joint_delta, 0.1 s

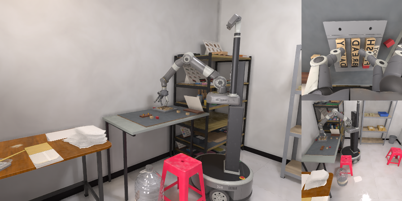R joints -8 47 -24 91 10 54 -11, 664 -102 95, 3 -1 -100, 87 -48 3, 40, tips 0 -33 176, 30 125 157, 0 31 178, -30 123 159. Torso joints 742. Base. Camera 27 1887 491, 37 -91 -17, -93 -37 -1

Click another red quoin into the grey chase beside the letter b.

R424487481534520485567500t500500500i500500500m500500500r500502498 T501 B500500500
